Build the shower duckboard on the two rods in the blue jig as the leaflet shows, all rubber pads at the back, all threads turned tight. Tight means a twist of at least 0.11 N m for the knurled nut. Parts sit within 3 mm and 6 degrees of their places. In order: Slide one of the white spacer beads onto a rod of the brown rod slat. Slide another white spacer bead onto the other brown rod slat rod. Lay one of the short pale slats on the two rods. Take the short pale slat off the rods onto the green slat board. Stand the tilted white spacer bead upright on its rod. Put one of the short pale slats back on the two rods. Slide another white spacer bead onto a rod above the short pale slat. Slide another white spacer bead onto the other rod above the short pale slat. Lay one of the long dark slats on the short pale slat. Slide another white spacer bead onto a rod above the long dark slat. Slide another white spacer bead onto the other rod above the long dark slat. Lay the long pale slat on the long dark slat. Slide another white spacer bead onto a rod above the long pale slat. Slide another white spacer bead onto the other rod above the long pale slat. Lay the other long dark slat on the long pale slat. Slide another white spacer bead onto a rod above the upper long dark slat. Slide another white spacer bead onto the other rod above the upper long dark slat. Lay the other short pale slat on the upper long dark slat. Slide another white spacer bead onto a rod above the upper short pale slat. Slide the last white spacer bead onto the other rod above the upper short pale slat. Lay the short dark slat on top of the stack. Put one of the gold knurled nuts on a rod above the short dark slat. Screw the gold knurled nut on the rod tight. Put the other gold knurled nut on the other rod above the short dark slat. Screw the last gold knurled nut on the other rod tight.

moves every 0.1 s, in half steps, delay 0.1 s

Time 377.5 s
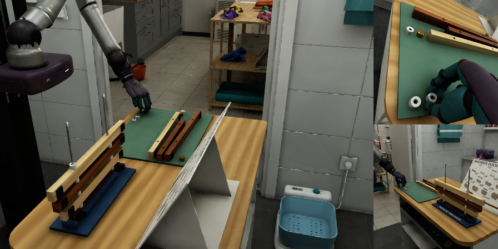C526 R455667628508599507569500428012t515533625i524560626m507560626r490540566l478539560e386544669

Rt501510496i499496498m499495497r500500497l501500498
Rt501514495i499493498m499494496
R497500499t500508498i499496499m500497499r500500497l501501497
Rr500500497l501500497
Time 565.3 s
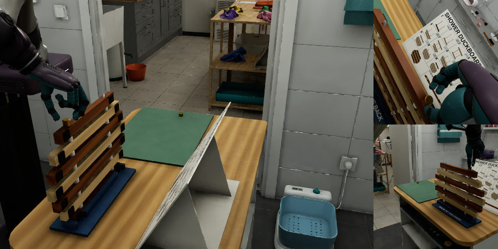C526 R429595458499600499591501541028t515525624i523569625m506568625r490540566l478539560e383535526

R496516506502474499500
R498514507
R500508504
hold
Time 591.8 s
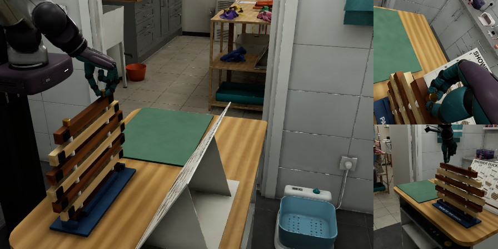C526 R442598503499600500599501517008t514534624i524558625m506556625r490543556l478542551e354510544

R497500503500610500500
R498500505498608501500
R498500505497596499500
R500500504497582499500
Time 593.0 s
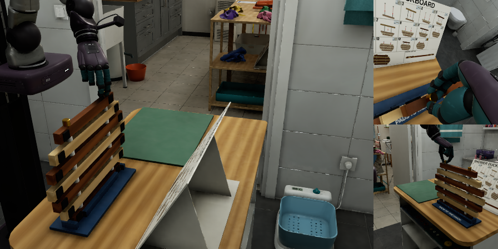C526 R442598504500600501528501404008t514534624i524558626m506556625r490543556l478542551e382498585

R501500502498602501500
R501500502498608501500e588538514
R501498502499612503500t504513496i498492497
R501498502499612503500
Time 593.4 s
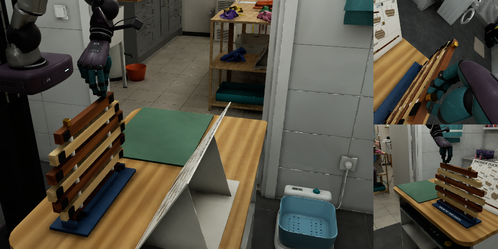C526 R442598504501600500463501407008t514534624i524558626m506556625r490543556l478542551e397504589

R501498502501612502500
R501500502501612502500
R500500500501612502500
R500500500501606502500
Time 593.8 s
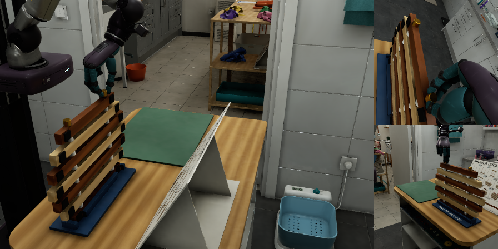C526 R442598504500600500412500453008t516533624i524558625m506555625r490543556l478542551e413515584

R500498500502596499500
R498498501502578499500
R498498501502560499500
R498498501503538501500
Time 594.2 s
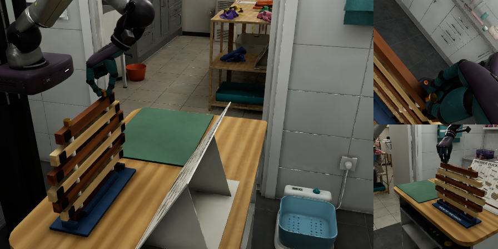C526 R442598504500600500400500506008t516533624i524558625m506555625r490543556l478542551e419525575

hold
R498498501500506500500
hold
hold
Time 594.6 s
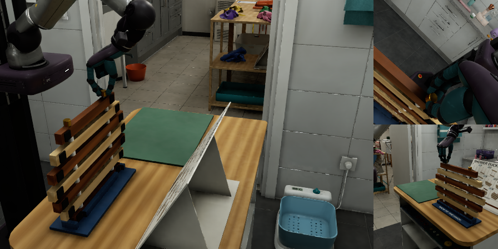C526 R442598504500600500401500511008t516533624i524558625m506555625r490543556l478542551e420526574

hold
hold
R497500499
hold
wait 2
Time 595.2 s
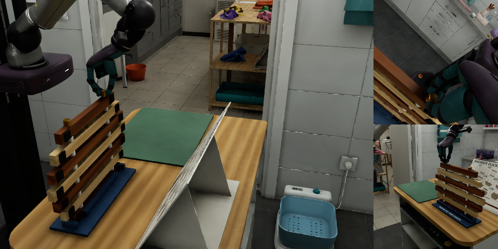C526 R442598504500600500401500511009t515533625i524558625m506556625r490543556l478542551e420526573

Rt501510498i499494498m500497499
Rt500503499i500498499m500499499
Rt500499500i500501500m500501500
R497500499t500497500i500504500m500503500
Rt501495500i500506500m500507500
Rt500491500i500510500m500513500r500498504l500499501
R497498499t500495500i500507500m500514500r500499504l501498505
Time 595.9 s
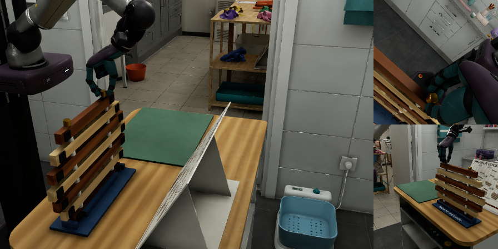C526 R442598504500600500401500511021t516527625i524564625m506563625r490542557l478542551e420526573

Rm500508500r500498507l500498504
R498498501m500501500l501498506
Rr500499505
R498496501500496500500m500498500r500500502l501500504
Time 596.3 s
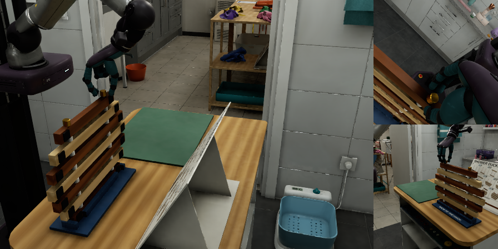C526 R442598503500600500401500511029t515525625i524568625m506569625r490540564l479539558e420526573

R498484501500482500500r500500502l500500502
R499474503500462500500
R499478503500430500500
R497488503500402500500
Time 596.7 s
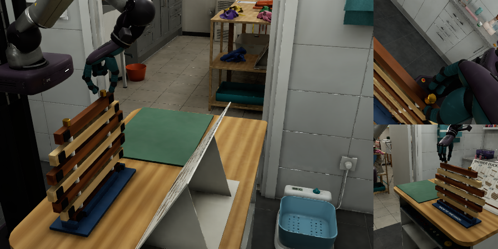C526 R442595503500600500401500489029t515525625i524569625m506569625r490540566l478539559e418522578

R497496503500384500500e433426561
R497498503500378500500
R496498501500376500500
R496500501500376500500
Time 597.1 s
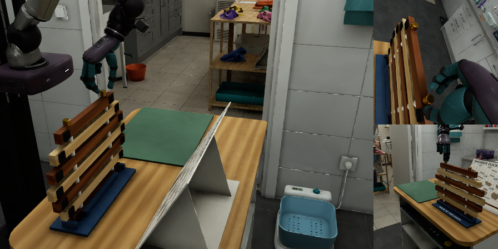C526 R442594504500600501442501419029t515525625i524569625m506569625r490540566l478539559e404509587

R496500501499376498500
R496500501499380498500
R496498501499386498500
R496500501499394498500
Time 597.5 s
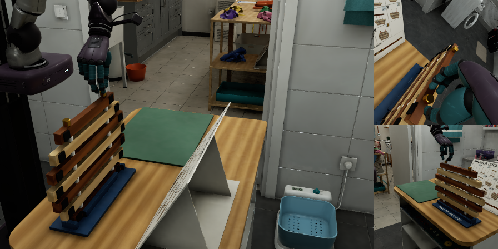C526 R442595504499600501512502401029t515525625i524569625m506569625r490540566l478539559e386499588

R497498499499406498500
R497498497499418498500
R497496497499426498500
R495498498499430498500
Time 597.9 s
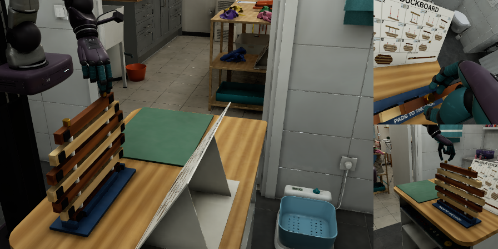C526 R442595504498600501555502417029t515525625i524569625m506569625r490540566l478539559e374497581

R495498498499430496500
R497498499500428496500
R499496498501428497500
R499496498501414497500
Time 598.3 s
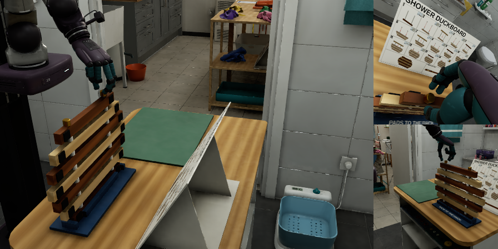C526 R441595504498600500586501449029t515525625i524569625m506569625r490540566l478539559e366498571

R499496498501398497500e454534400
R499496496503384497500
R499496496503378497500
R499498496503378497500
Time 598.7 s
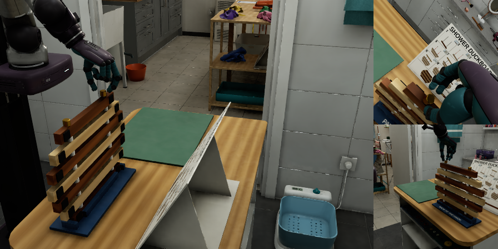C526 R442594503499600499597501524029t515525625i524569625m506569625r490540566l478539559e360505553

R499498498503378497500
R499498498502378499500
R497500499502378499500
R498504501503396501500
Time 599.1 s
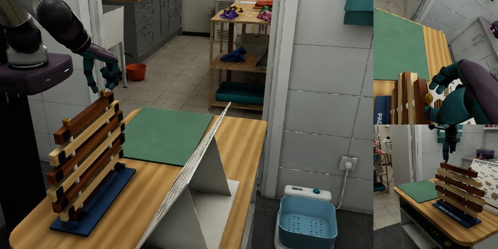C526 R442594503501600499554500584029t515525625i524569625m506569625r490540566l478539559e365518535

R498510501503424501500
R498514501501456502500
R497516503
R497512503
